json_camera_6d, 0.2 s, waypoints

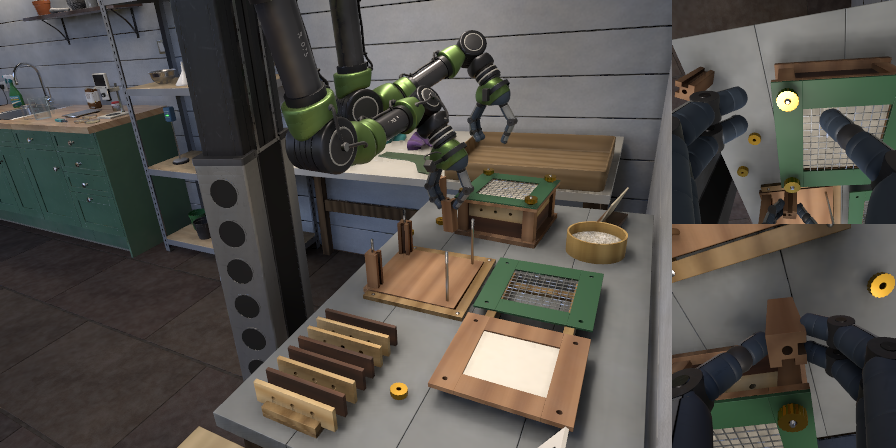R 271 -51 1167, 11 90 41, -75 -20 63, 19, tips 0 -17 143, 12 19 146, -12 19 146. L 420 -236 1316, 10 91 40, 70 22 -68, 53, tips 0 36 145, 12 -35 147, -12 -35 147. Base. Camera 565, -10 -91 -40
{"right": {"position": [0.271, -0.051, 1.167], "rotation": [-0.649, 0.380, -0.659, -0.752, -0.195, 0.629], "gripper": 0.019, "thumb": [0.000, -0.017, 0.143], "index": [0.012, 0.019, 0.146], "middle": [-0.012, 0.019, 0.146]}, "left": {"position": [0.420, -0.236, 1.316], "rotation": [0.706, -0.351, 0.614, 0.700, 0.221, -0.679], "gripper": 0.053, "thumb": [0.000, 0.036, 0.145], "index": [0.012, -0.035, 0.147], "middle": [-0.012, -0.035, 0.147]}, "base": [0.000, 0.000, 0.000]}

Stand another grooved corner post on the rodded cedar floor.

{"right": {"position": [0.284, -0.094, 1.125], "rotation": [-0.640, 0.423, -0.642, -0.758, -0.210, 0.618], "gripper": 0.005, "thumb": [0.000, 0.009, 0.130], "index": [0.012, -0.004, 0.136], "middle": [-0.012, -0.006, 0.135]}, "left": {"position": [0.420, -0.236, 1.316], "rotation": [0.706, -0.352, 0.614, 0.700, 0.222, -0.678], "gripper": 0.054, "thumb": [0.000, 0.036, 0.145], "index": [0.012, -0.035, 0.147], "middle": [-0.012, -0.035, 0.147]}, "base": [0.000, 0.000, 0.000]}
